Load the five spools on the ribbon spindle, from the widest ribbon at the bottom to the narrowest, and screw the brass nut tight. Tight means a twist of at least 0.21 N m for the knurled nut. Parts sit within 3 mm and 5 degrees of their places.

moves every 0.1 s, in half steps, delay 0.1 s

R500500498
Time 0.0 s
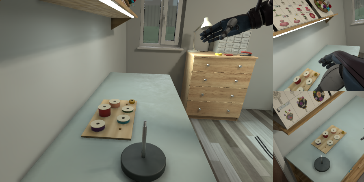C521 R565507398420557479475500597081t513490603i518589604m503590605r489590602l476588586e635448431

B502497501
B509489502
B518478504
B526468506
B532460508
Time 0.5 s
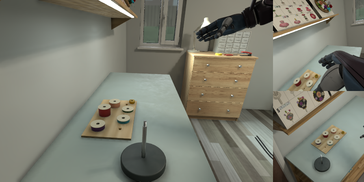C521 R558506404420557479474500597081t513490603i518589604m503590605r489590602l476588586e627448439

B537455509
B539452509
R502498494 B539452509
B536455508
B531461507
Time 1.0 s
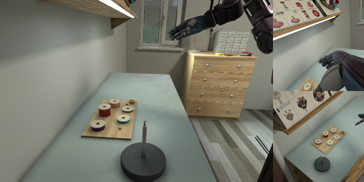C521 R536507427421557476471500596081t513490603i518589604m503590605r489590602l476588586e605448463

B524470506
B517480504
B508491502
hold
hold
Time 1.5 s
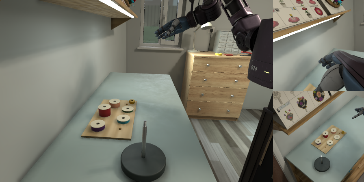C521 R527507434422557475470500595081t513490603i518589604m503590605r489590602l476588586e596447470

hold
hold
hold
hold
hold
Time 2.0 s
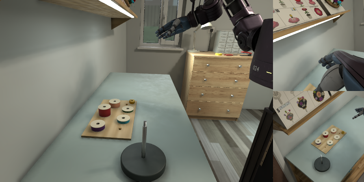C521 R528507434422557475470500595081t513490603i518589604m503590605r489590602l476588586e596448471

hold
E502513
E506534
E510553
E510554
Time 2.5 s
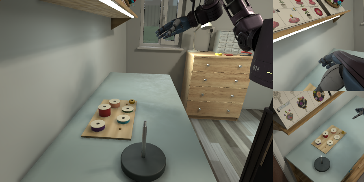C521 R528507434422557475470500595081t513490603i518589604m503590605r489590602l476588586e596448471

E507537
hold
hold
hold
hold
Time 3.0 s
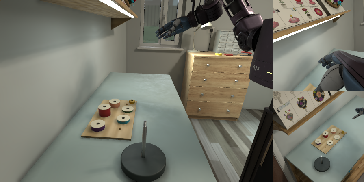C521 R528507434422557475470500595081t513490603i518589604m503590605r489590602l476588586e596448471

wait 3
Rr500497501
Ri501500500m501500500r500480500l501490505
Ri502500500r501451484l504464503
Rm502500500r502450462l506447484
Rr502468457l505458462
Rr501491472l502482463
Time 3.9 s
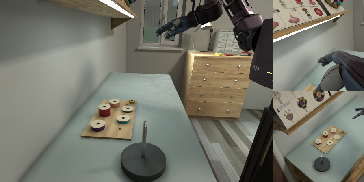C521 R528507434422557475470500595081t513490603i520589604m505590605r491534569l482534572e596448471

hold
Rl500500495
R500502504502498500500t500505501i500495501m500495500r500500497l500500497
R496508518506492497500
R494514532511486495500m500495500
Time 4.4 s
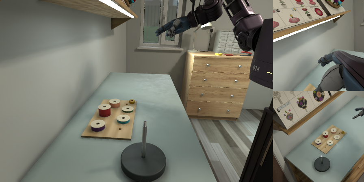C521 R527507435423558474468499595079t513493604i520585605m505586605r491533557l482532550e597449473

R494522540513478489500t500502500
R494526536517474488500
R493526527520472484500
R493524525520472482500
R494524532518472480500
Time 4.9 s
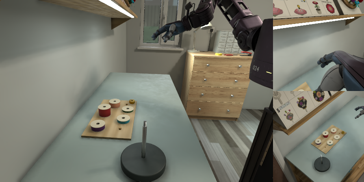C521 R526514444437571468447491584076t513495604i520584605m505584605r491533556l482532550e602456485

R501524544514470479500
R511526562508468483500
R522530571503466488500e583566566
R528536570496466496500e588574560
R526542557490466503500e579572547
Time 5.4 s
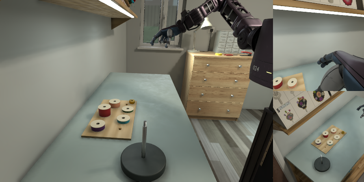C521 R530522459456579457425494566076t513495604i520584605m505584605r491533556l482532550e620470500

R516558540487466511500e558580541
R500572522488470517500e526592537
R472584499496480520500e484618538
R446586478504488517500e448638532
R426576461511496513500e426660518
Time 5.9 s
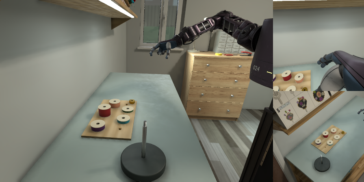C521 R527539463458570443413486548076t513495604i520584605m505584605r491533556l482532550e622496510

R419564453513500506500e414672494
R422558441514500498500e409666472
R423552433517498490500
R419544436517498490500
R410538442515498490500
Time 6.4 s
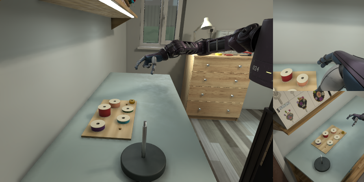C521 R507554449460577451412482543076t513495604i520584605m505584605r491533556l482532550e598533502

R410536442513498489500
R412536438510498487500
R414536438506498487500
R416540438502498484500
R416544438500498484500
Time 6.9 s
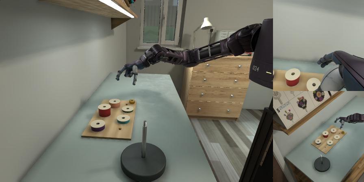C521 R484563434471584455408489539076t513495604i520584605m505584605r491533556l482532550e574543481

R420544439496498485500
R426542439493498489500
R438538445493498493500
R454530459494500497500
R471520475494500499500
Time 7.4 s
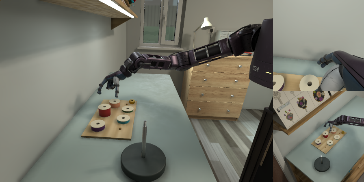C521 R467573419480585451407499536076t513495604i520584605m505584605r491533556l482532550e560542460

R487510490
hold
R502500502500502500500
hold
hold
hold
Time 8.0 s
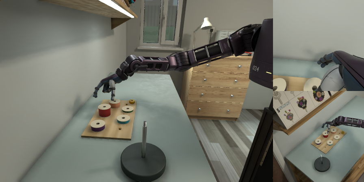C521 R465575418480584449407500536076t513495604i520584605m505584605r491533556l482532550e559541457

R504498498
R504496496
hold
R502498498
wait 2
R502514500
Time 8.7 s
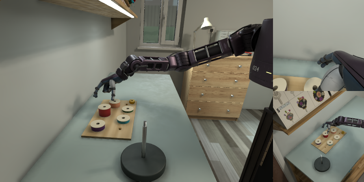C521 R465575418480584449407500536076t513495604i520584605m505584605r491533556l482532550e559541458

R502530500
R502540500
R502540500
R502538498
R502538498
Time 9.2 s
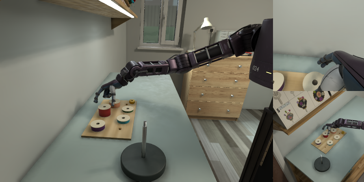C521 R465584418480584449407500536076t513495604i520584605m505584605r491533556l482532550e560544456

R502534498
R502526498
R502514498
hold
hold
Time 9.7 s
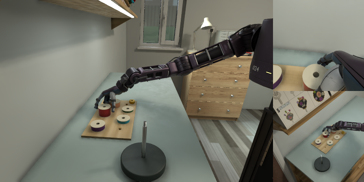C521 R465590418480584449407500536076t513495604i520584605m505584605r491533556l482532550e560546454

hold
hold
hold
R500496496
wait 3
Rt500506500i500495500m500495500
hold
Rt500506500i500495500m500495500
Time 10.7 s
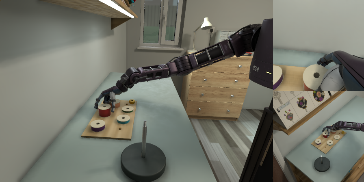C521 R465589418480584449407500536070t513499604i520581605m505581605r491533556l482532550e560546453

Rt500506500i500495500m500495500
Rt500506500i500495500m500495500
Rt500506500i500495500m500495500
Rt500505500i500495500m500495500
Rt500501500i500495500m500495500
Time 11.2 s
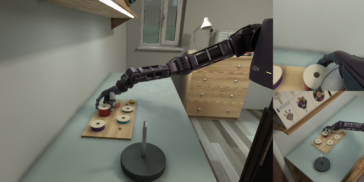C521 R465589418480584449407500536054t513507604i520573605m505574605r491533556l482532550e560546453

Rt500503500i500499500m500499500
Rt500511500i500497500m500497500r500501498l501501499
Rt501519499i500494500m500494499r500500497l501500498
Rt501520498i500492500m500492499l501500498
R502496498t501520497i499490499m500490498r500500497l501500498
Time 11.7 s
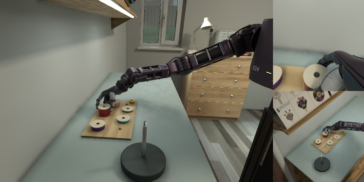C521 R465589418480584449407500536051t513509605i520572605m505573605r492533554l482533548e560546453

R502476498t501519497l501500498
R505452494r500500498l500500498
R512426481500496500500r500500498l500500498
R522416464500490500500e498484518
R537422440500482500500i500491500r500500498l500501498
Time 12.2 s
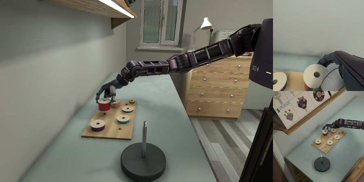C521 R467577415482584449406500534051t513508604i519572605m506572605r492533551l482533545e560543457

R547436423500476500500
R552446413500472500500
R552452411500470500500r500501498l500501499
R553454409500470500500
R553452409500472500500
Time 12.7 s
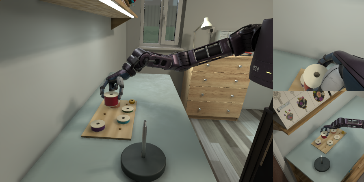C521 R479563394493584446401499512051t513509604i520572605m506572605r492534548l482534543e558541457

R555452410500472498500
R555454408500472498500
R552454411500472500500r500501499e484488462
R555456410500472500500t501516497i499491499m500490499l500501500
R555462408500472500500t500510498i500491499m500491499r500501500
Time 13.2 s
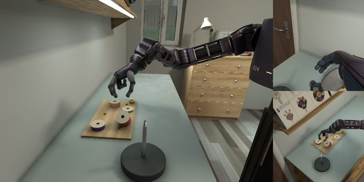C521 R492553374505584446400500490025t514526602i519563605m505563604r492535547l482535543e555538451

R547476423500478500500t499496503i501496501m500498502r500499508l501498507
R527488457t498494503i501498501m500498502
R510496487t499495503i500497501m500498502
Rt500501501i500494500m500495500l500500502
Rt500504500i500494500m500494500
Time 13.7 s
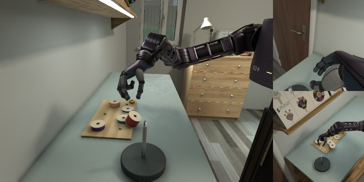C521 R499549362512584447402500478016t513526605i520554606m505556606r492534555l482533550e553535444

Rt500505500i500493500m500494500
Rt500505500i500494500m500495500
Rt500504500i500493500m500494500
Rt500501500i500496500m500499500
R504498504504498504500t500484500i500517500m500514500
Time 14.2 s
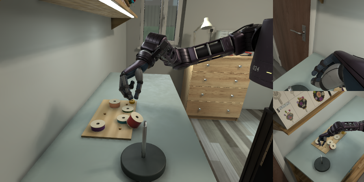C521 R499549362512584447402500478002t513532605i520545606m505548606r492534555l482533550e553535444

R505496513507494509500t500472500i500526500m500527500
R507496531510488517500t500466500i500534499m500531500
R508498551514484522500i499524498m500522499
R509498565517482526500i500514499
R508498567517480526500
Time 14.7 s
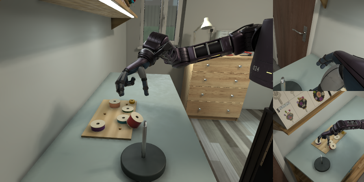C521 R500548372503590456406488468074t513496605i520582605m506582605r492534555l482533550e555535453

R509500565517480526500i500501500
R509500561517480526500
R509500559519480526500
R508502557519480526500
R508512553517482524500
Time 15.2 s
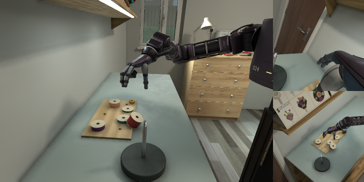C521 R501549389488595470418474449076t513495605i520583605m506583605r492534555l482533550e560533468

R507526549514484522500
R506554537510488515500
R504582521
R501598508
R502598500
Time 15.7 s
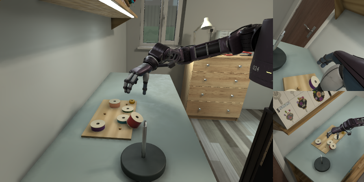C521 R501564398480595476426469441076t513495605i520583605m506583605r492534555l482533550e567539475

R502578498
R502556498
R502530498
hold
hold
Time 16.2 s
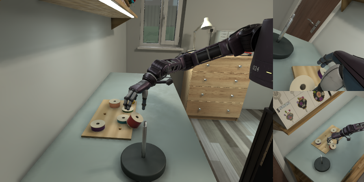C521 R501577398480595476426469441076t513495605i520583605m506583605r492534555l482533550e570545474

hold
R502512498500500502500
R502528496
R504534496
R504532496
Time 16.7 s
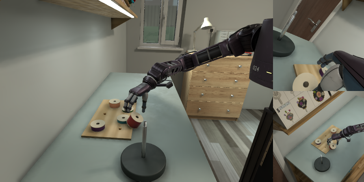C521 R501581397479595475426469441076t513495605i520583605m506583605r492534555l482533550e570547473

R502530498
R502528498
R502526498
R500524498e498500498
R500514498
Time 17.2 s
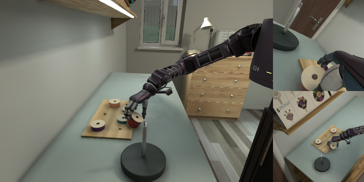C521 R502589397480595475426469441076t513495605i520583605m506583605r492534555l482533550e571549472

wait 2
Rt500504500i500495500m500495500
hold
Ri500495500m500495500
Rt500503499i500496500m500495500
Rt500503500i500495500m500495500
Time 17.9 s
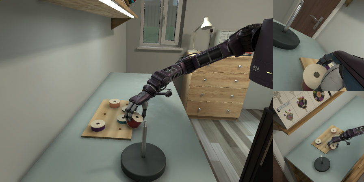C521 R502589397479595475426468441065t513499605i520577605m506577605r492534555l482533550e571549472

Rt500504500i500495500m500495500
Rt500505500i500495500m500495500
Ri500495500m500495500
Rt500504500i500495500m500495500
Rt500499500i500501500m500495500
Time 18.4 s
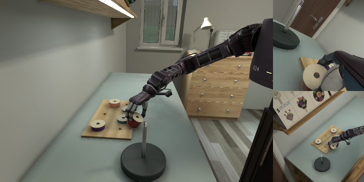C521 R501589397479595475426468441053t513504605i520570605m505570605r492534555l482533550e571549472

Rt500507500i500498500m500498500
Rt500515499i499495499m500496499r500500498l500500498
R502496498t501521498i499491499m500493498
R502478498m500492498r500500497
R502456496t501519498i499489499m500489498l501500498
R504430486500502498500r500500498
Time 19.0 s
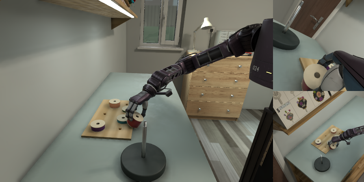C521 R502587397479595475426469441051t513507604i520570605m505570605r492534553l482533548e571547473

R503414472499504494500r500500498l501500498
R505412452493506487500
R507416436490510479500t500520498r500500498l500500498
R508424426491512477500
R509428421491512475500r500500498l500500498
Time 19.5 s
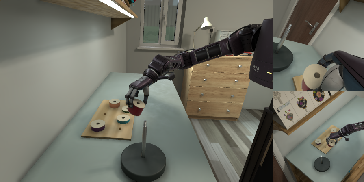C521 R503567387488595472419474447050t513506604i520569605m506569605r492534550l483533545e562540466

R509430421491510477500
R509432419491512477500
R510444413489512475500
R511460407489512475500t501520498r499501499l500501499
R513480407491512477500
